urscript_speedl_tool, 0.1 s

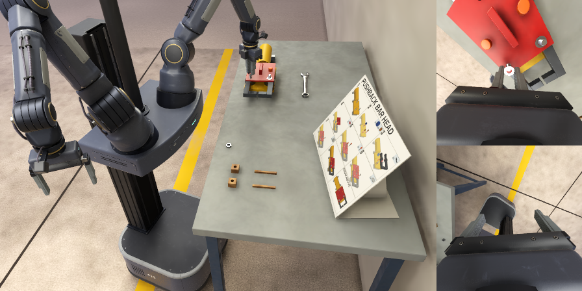R -433 637 614, 0 100 0, -96 0 -26, 110. L 100 784 1431, 0 100 0, 57 0 -82, 21. Base. Camera 1712, -4 65 76, 100 7 0

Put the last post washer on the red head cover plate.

speedl(in_tool([0.000, 0.000, 0.000, 0.00, 0.00, 0.00]), a=5) # right
rq_move(0) # right
speedl(in_tool([0.000, 0.000, 0.014, 0.00, 0.00, 0.00]), a=5) # left
rq_move(254) # left
set_base([0.000, 0.000, 0.00])
